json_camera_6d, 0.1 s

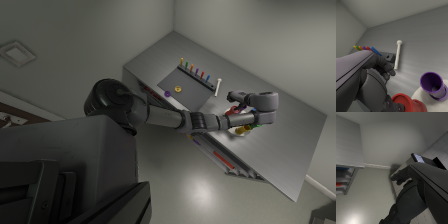R 380 518 198, 0 41 91, 99 -14 6, 96, tips 15 -12 123, 26 105 124, 5 106 125, -16 106 122, -40 102 103. L 400 -53 707, -3 45 89, 21 88 -43, 59, tips 13 -9 124, 24 -83 126, 5 -83 125, -11 -40 66, -27 -37 59. Base. Head 81 66. Camera 1618, 0 -41 -91
{"right": {"position": [0.380, 0.518, 0.198], "rotation": [-0.149, -0.904, 0.401, 0.989, -0.136, 0.060], "gripper": 0.096, "thumb": [0.015, -0.012, 0.123], "index": [0.026, 0.105, 0.124], "middle": [0.005, 0.106, 0.125], "ring": [-0.016, 0.106, 0.122], "little": [-0.040, 0.102, 0.103]}, "left": {"position": [0.400, -0.053, 0.707], "rotation": [0.976, -0.179, 0.122, 0.215, 0.876, -0.431], "gripper": 0.059, "thumb": [0.013, -0.009, 0.124], "index": [0.024, -0.083, 0.126], "middle": [0.005, -0.083, 0.125], "ring": [-0.011, -0.040, 0.066], "little": [-0.027, -0.037, 0.059]}, "base": [0.000, 0.000, 0.000], "head": [1.422, 1.153]}

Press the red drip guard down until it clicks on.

{"right": {"position": [0.378, 0.519, 0.198], "rotation": [-0.149, -0.903, 0.403, 0.989, -0.135, 0.062], "gripper": 0.096, "thumb": [0.015, -0.012, 0.123], "index": [0.026, 0.105, 0.124], "middle": [0.005, 0.106, 0.125], "ring": [-0.016, 0.106, 0.122], "little": [-0.040, 0.102, 0.103]}, "left": {"position": [0.398, -0.051, 0.707], "rotation": [0.976, -0.177, 0.129, 0.215, 0.883, -0.418], "gripper": 0.055, "thumb": [0.019, -0.013, 0.125], "index": [0.023, -0.083, 0.126], "middle": [0.005, -0.082, 0.125], "ring": [-0.012, -0.041, 0.065], "little": [-0.027, -0.037, 0.059]}, "base": [0.000, 0.000, 0.000], "head": [1.422, 1.153]}
